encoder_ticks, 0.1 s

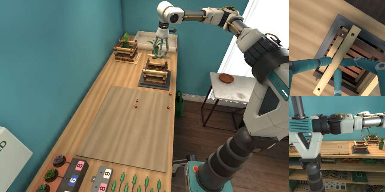R joints 118 88 -110 115 89 -96 -59, 439 -538 164, 2 -6 -100, 7 100 -6, 15, tips 0 -17 200, 10 8 198, -10 8 198. Torso joints 381. Base. Camera 461 407 721, 5 -70 -71, -99 -10 3
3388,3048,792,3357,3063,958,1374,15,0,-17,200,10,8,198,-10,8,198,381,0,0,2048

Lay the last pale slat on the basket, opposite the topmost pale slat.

3380,3044,786,3354,3041,970,1374,1,0,-10,198,7,3,197,-8,3,197,381,0,0,2048
